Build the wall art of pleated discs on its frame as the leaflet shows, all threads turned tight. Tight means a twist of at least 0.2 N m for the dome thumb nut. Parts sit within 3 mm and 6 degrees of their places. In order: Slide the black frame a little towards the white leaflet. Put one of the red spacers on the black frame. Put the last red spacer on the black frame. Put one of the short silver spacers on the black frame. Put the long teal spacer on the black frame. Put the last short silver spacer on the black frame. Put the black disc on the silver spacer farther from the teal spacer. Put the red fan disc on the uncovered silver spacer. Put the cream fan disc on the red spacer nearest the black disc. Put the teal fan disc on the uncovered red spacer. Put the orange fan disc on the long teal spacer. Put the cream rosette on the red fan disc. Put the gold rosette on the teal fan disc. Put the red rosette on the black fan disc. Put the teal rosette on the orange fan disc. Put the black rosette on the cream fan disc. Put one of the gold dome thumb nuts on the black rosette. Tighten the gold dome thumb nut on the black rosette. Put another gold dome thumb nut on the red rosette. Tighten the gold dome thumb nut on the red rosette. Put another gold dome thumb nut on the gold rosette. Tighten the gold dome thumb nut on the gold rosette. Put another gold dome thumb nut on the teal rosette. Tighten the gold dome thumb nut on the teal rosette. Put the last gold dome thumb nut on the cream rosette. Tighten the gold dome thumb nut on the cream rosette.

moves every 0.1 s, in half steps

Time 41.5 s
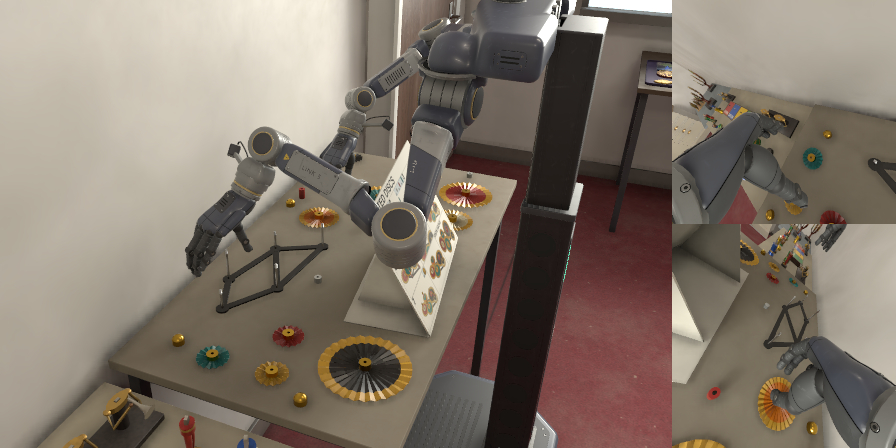C530 R506710653499600500448499415031t515524624i524569625m506569626r490540566l479539560e575629719 L443682528500600500583500555096t515512623i521394624m504394625r487393622l472396602e526652495

R567516518499462498500
R561518505502464499500
R553520494502468499500
R543518489500472500500
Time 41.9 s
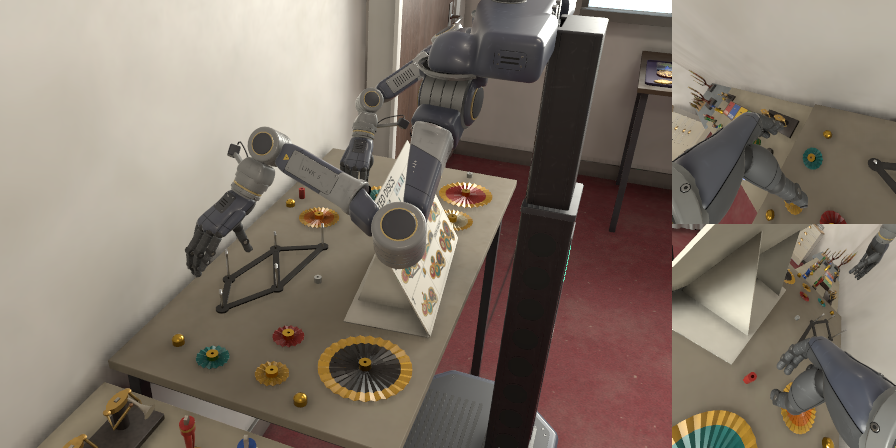C530 R519714654500600500472500404031t515524624i524569625m506569626r490540566l479539560e583633720 L443682528500600500583500555096t515512623i521394624m504394625r487393622l472396602e526652495

R531514485500478500500
R520510487500484500500
Re489498498
R503500498
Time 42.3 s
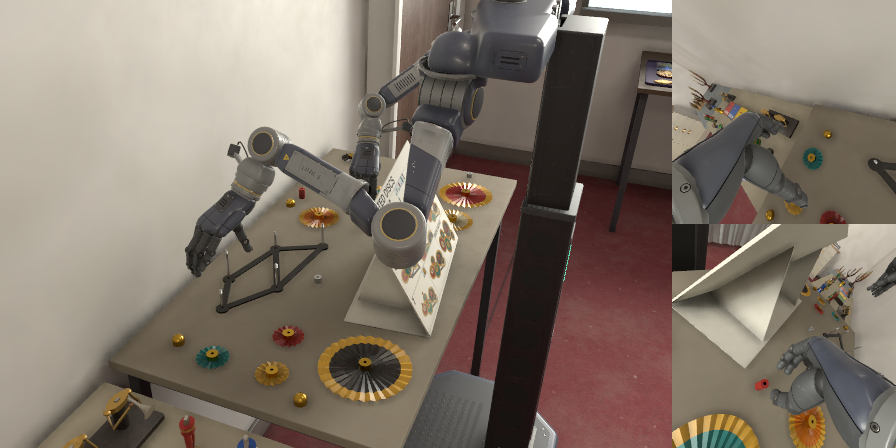C530 R524716652500600499485499401031t515524624i524569625m506569626r490540566l479539560e582635719 L443682528500600500583500555096t515512623i521394624m504394625r487393622l472396602e526652495

R503500501
hold
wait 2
R500500500
hold
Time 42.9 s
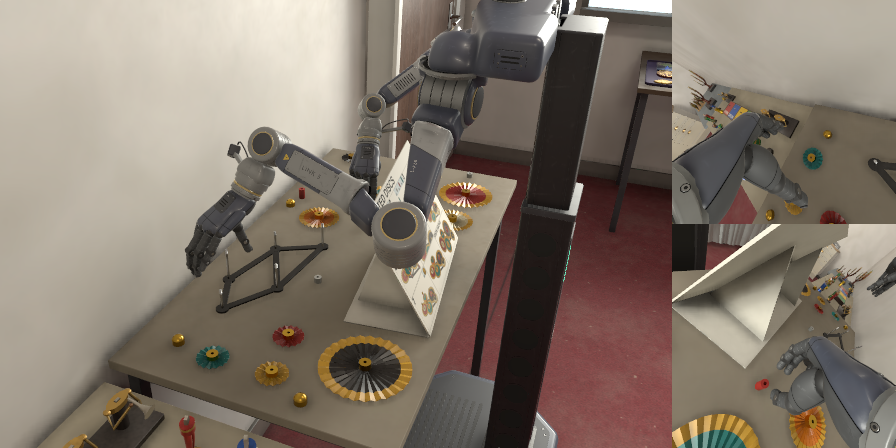C530 R524716652500600499484499401031t515524624i524569625m506569626r490540566l479539560e582634719 L443682528500600500583500555096t515512623i521394624m504394625r487393622l472396602e526652495

hold
R504512499
R506528498502500499500
R506542498
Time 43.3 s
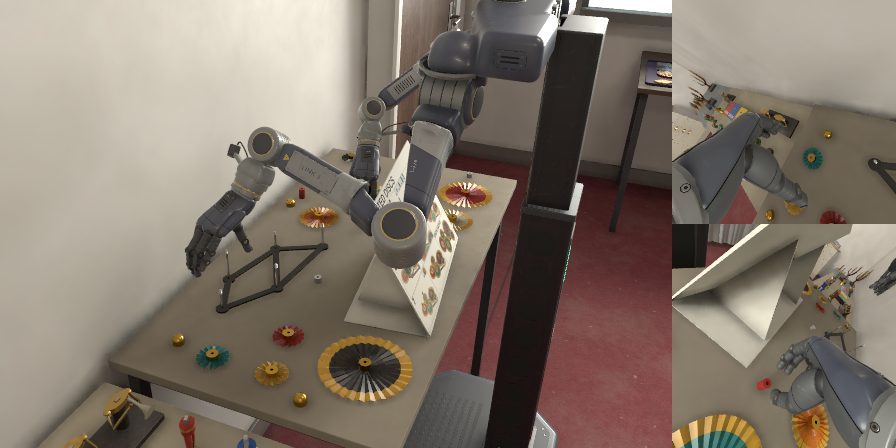C530 R524719652500600500484500401031t515524624i524569625m506569626r490540566l479539560e582636718 L443682528500600500583500555096t515512623i521394624m504394625r487393622l472396602e526652495

R506550498
R506546498501500502500
R504534499
R502522499e494510494
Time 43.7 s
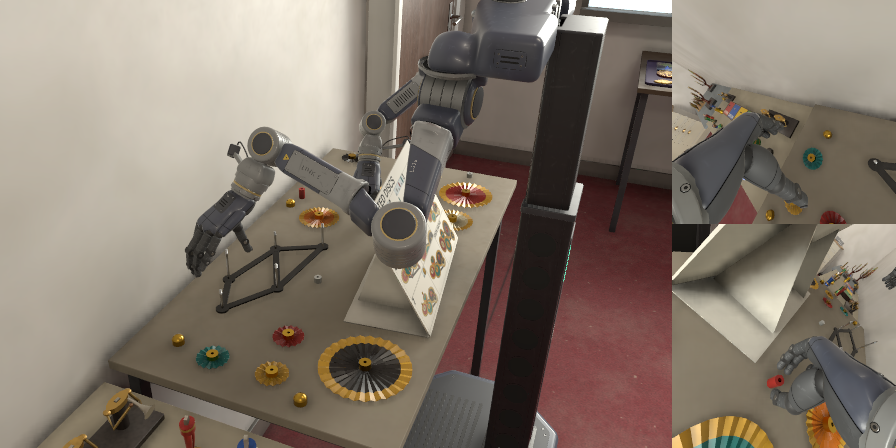C530 R525729651500600500484500401031t515524624i524569625m506569626r490540566l479539560e582642716 L443682528500600500583500555096t515512623i521394624m504394625r487393622l472396602e526652495

R502514499
hold
hold
hold
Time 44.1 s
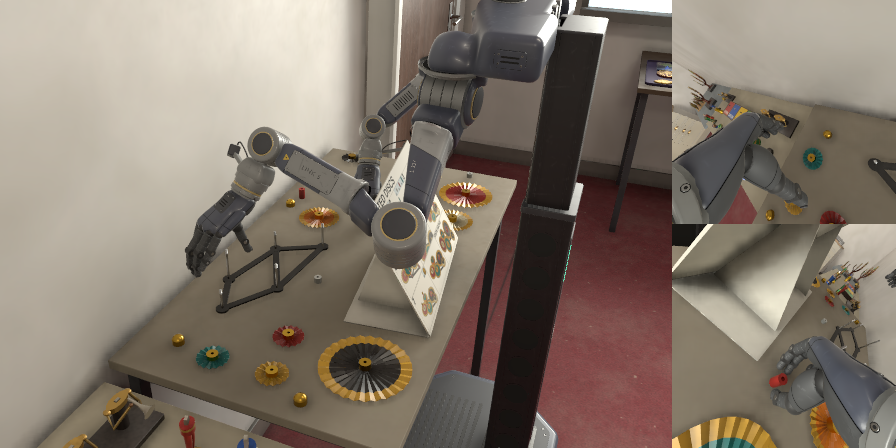C530 R524731651500600500484500401031t515524624i524569625m506569626r490540566l479539560e581643715 L443682528500600500583500555096t515512623i521394624m504394625r487393622l472396602e526652495

R501500502t500505500i500495500m500494500
hold
Rt500505500i500495500m500494500
Rt500505500i500495500m500494500
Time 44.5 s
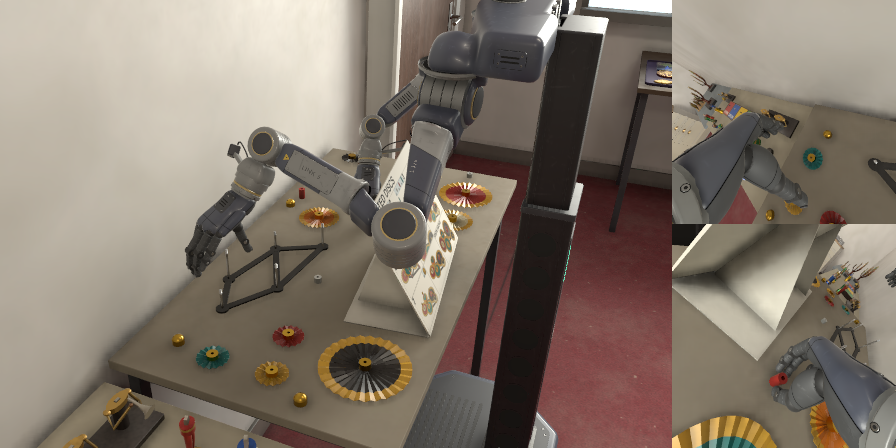C530 R524731651500600500484500401019t515529624i524564625m506563626r490540566l479539560e581643715 L443682528500600500583500555096t515512623i521394624m504394625r487393622l472396602e526652495

Rt500504500i500495500m500494500
Rt500504500i500495500m500494500
Rt500505500i500495500m500494500
Rt500501500i500498500m500499499
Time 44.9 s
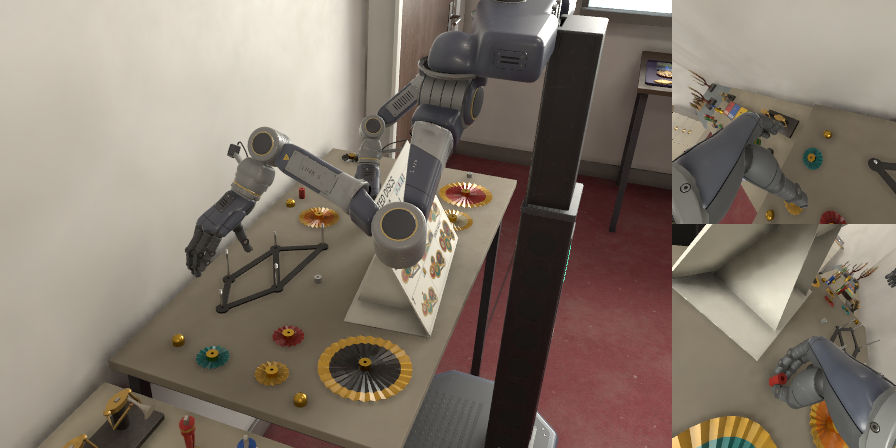C530 R524731651500600500484500401011t515532625i524559626m506557626r490540566l479539560e581643715 L443682528500600500583500555096t515512623i521394624m504394625r487393622l472396602e526652495

Rt500505498i499498499m500498498r500500499
Rt501510496i499496498m500497497r500500497l500500498
Rt501512496i499495498m500495498l501500497
Rr500500497
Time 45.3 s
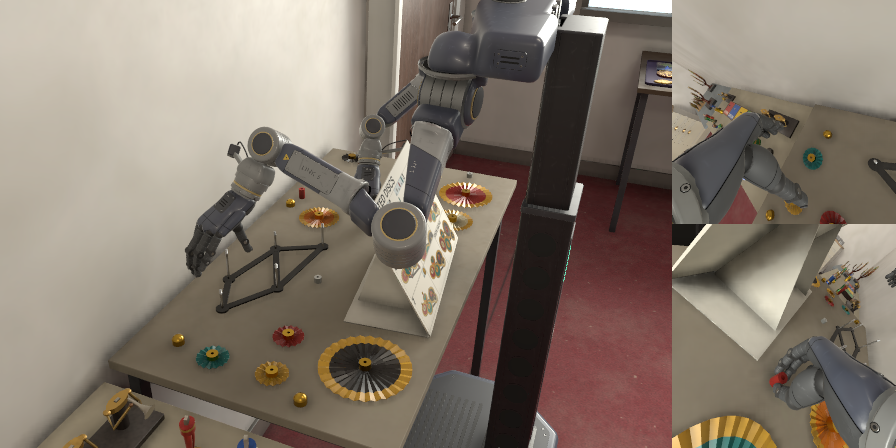C530 R524731651500600501484501401009t515534624i524559625m506557625r490540564l479539558e581643715 L443682528500600500583500555096t515512623i521394624m504394625r487393622l472396602e526652495

Ri499494498r500500497l501501497
Rm500495498r500500497
Rr500500497l500500498
Rr500500497l500500498
